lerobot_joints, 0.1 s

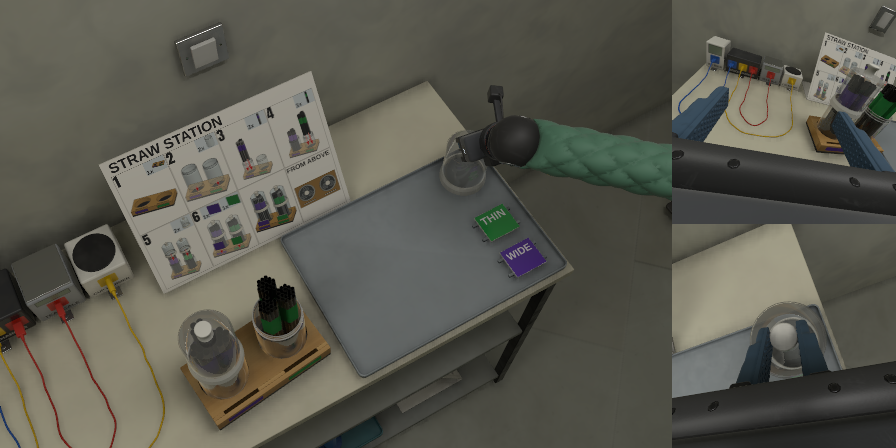R joints 116 56 -122 93 -108 57 58, 940 -481 136, 58 -16 -80, -26 -97 1, 26. L joints 36 97 -36 139 9 -33 -87, 656 418 245, 97 -19 -12, -18 -98 8, 110. Torso joints 464. Base. Camera 379 234 1407, 39 -27 -88, -59 -81 -2
{"right_j1.pos": 116.4, "right_j2.pos": 56.1, "right_j3.pos": -121.5, "right_j4.pos": 92.7, "right_j5.pos": -107.7, "right_j6.pos": 57.3, "right_j7.pos": 58.4, "right_grip.pos": 24, "left_j1.pos": 35.8, "left_j2.pos": 97.4, "left_j3.pos": -36.0, "left_j4.pos": 139.1, "left_j5.pos": 9.4, "left_j6.pos": -33.3, "left_j7.pos": -87.4, "left_grip.pos": 100, "t1.pos": 464.3, "forward.pos": 0.0, "left.pos": 0.0, "turn_left.pos": 0.0}

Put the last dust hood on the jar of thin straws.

{"right_j1.pos": 116.6, "right_j2.pos": 56.1, "right_j3.pos": -121.3, "right_j4.pos": 92.7, "right_j5.pos": -107.4, "right_j6.pos": 57.7, "right_j7.pos": 58.2, "right_grip.pos": 13, "left_j1.pos": 35.8, "left_j2.pos": 97.4, "left_j3.pos": -36.0, "left_j4.pos": 139.1, "left_j5.pos": 9.4, "left_j6.pos": -33.3, "left_j7.pos": -87.3, "left_grip.pos": 100, "t1.pos": 464.3, "forward.pos": -0.1, "left.pos": 0.2, "turn_left.pos": 0.0}
